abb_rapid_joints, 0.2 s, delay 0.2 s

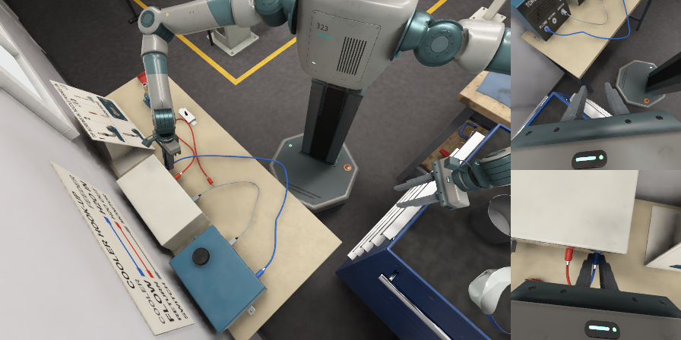R joints 57 72 -85 105 -127 58 66, 561 -512 864, 31 -12 -94, -35 -94 0, 16. L joints 33 96 -52 136 -81 45 -35, 387 341 1048, 20 -50 -84, -93 -38 0, 45. Torso joints 821. Base. Camera 818 123 1862, -35 -26 -90, -45 89 -7
T_ROB_R: MoveAbsJ [56.9,71.7,-85.1,104.7,-127.2,57.6,65.9], vmax, fine, tool0;
T_ROB_R: g_MoveTo 15.6;
T_ROB_L: MoveAbsJ [33.3,96.5,-51.6,136.2,-80.7,44.6,-34.9], vmax, fine, tool0;
T_ROB_L: g_MoveTo 44.7;
Set_torso [821.4];
Set_base [0.0,0.0,0.0];

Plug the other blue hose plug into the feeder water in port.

T_ROB_R: MoveAbsJ [56.9,71.7,-85.1,104.8,-126.9,57.8,65.6], vmax, fine, tool0;
T_ROB_R: g_MoveTo 28.6;
T_ROB_L: MoveAbsJ [33.3,96.3,-51.5,136.1,-80.7,44.7,-34.8], vmax, fine, tool0;
Set_base [-0.6,0.2,0.0];
